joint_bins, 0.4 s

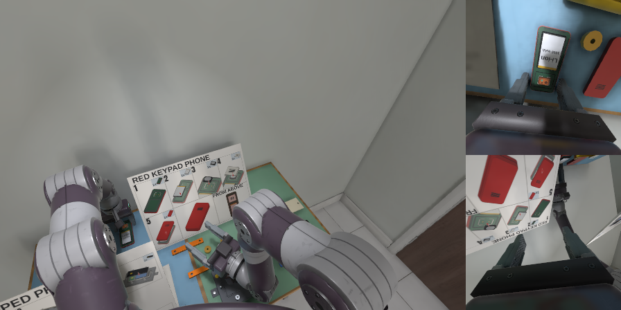R joints -37 28 70 98 -18 -106 -4, 339 104 186, 59 81 0, -81 59 1, 75. L joints 31 59 22 65 0 33 -5, 471 436 14, 0 0 -100, -43 90 0, 58. Torso joints 802. Base. Camera 25 3 831, 72 0 -69, 0 -100 0

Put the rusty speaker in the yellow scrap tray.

128 128 128 128 128 128 128 204 128 119 130 135 128 128 128 84 128 128 128 128
